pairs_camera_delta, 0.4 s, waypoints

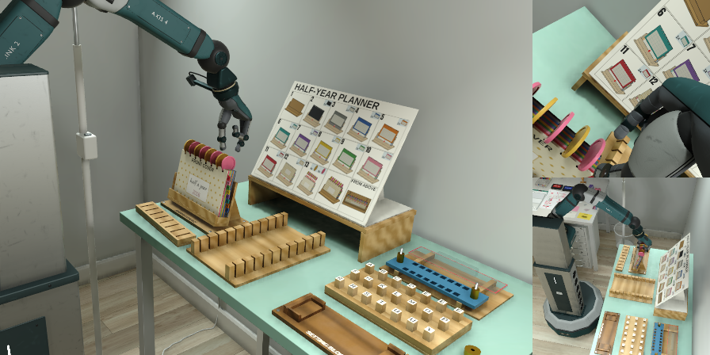R -90 -80 1328, -19 97 16, 73 4 68, 19, tips 15 22 124, 15 70 125, 6 43 70. Base. Camera 603, 5 -94 -34

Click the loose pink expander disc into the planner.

position x=-17 y=-44 z=-58 rotation rx=+5.3 ry=+8.0 rz=-2.4 grip=+16 thumb thumb_x=-1 thumb_y=-8 thumb_z=+1 index index_x=+0 index_y=+11 index_z=+1 middle middle_x=+0 middle_y=+1 middle_z=+4 | base forward=+0 left=+0 turn_left=+0.0
